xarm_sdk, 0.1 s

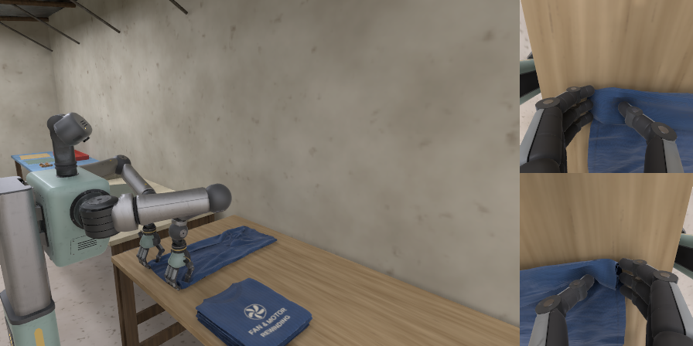R 388 -119 22, 0 0 -100, -100 -2 0, 37, tips 0 -28 144, 23 27 146, 0 27 146, -23 27 146. L 385 124 20, -1 -1 -100, 100 0 -1, 36, tips 0 27 144, 23 -26 146, 0 -27 146, -23 -27 146. Base. Camera -251 -1200 804, 70 68 -24, 70 -72 1
right.set_servo_cartesian([388.2, -119.0, 22.3, 179.9, 0.2, -88.9])
right.set_gripper_position(247)
right.move_thumb(0.0, -27.7, 144.3)
right.move_index(23.0, 27.1, 146.2)
right.move_middle(0.0, 26.6, 146.4)
right.move_ring(-23.0, 27.3, 146.1)
left.set_servo_cartesian([384.7, 124.0, 20.0, -179.7, 0.8, 90.0])
left.set_gripper_position(245)
left.move_thumb(0.0, 26.7, 144.2)
left.move_index(23.0, -26.1, 146.1)
left.move_middle(0.0, -27.4, 145.9)
left.move_ring(-23.0, -26.6, 145.9)
base.move(0.0, 0.0, 0.0)

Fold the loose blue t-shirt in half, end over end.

right.set_servo_cartesian([386.9, -119.2, 19.9, 179.4, 0.2, -89.0])
right.set_gripper_position(87)
right.move_thumb(0.0, -12.7, 139.3)
right.move_index(23.0, 18.7, 144.4)
right.move_middle(0.0, 18.3, 144.5)
right.move_ring(-23.0, 18.5, 144.3)
left.set_servo_cartesian([384.3, 123.5, 17.6, -179.6, 0.8, 90.0])
left.set_gripper_position(113)
left.move_thumb(0.0, 14.7, 141.2)
left.move_index(23.0, -19.2, 144.8)
left.move_middle(0.0, -19.6, 144.4)
left.move_ring(-23.0, -19.6, 144.9)
